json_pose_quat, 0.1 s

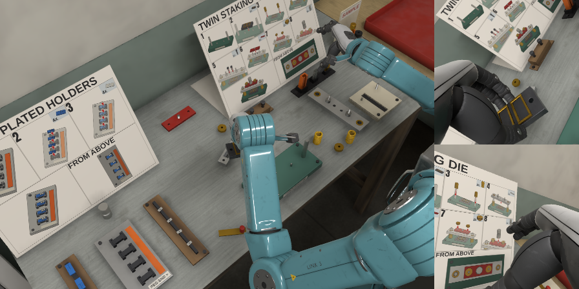R 571 -195 174, 54 5 -84, 65 -65 38, 96, tips 15 -12 123, 21 106 124, 4 106 125. L 480 178 145, 0 0 -100, -91 42 -1, 34, tips 15 -23 124, 23 -71 125, 5 -72 125. Base. Camera 29 614 1006, 46 -37 -81, -64 -77 -2
{"right": {"position": [0.571, -0.195, 0.174], "rotation": [0.096, 0.870, 0.405, 0.266], "gripper": 0.096, "thumb": [0.015, -0.012, 0.123], "index": [0.021, 0.106, 0.124], "middle": [0.004, 0.106, 0.125]}, "left": {"position": [0.480, 0.178, 0.145], "rotation": [0.001, -0.540, 0.841, -0.003], "gripper": 0.034, "thumb": [0.015, -0.023, 0.124], "index": [0.023, -0.071, 0.125], "middle": [0.005, -0.072, 0.125]}, "base": [0.000, 0.000, 0.000]}

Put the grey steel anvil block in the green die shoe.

{"right": {"position": [0.570, -0.195, 0.174]}, "left": {"position": [0.443, 0.132, 0.148], "rotation": [-0.004, -0.604, 0.797, -0.001], "gripper": 0.019, "thumb": [0.019, -0.060, 0.109], "index": [0.020, -0.047, 0.117], "middle": [0.005, -0.059, 0.120]}}
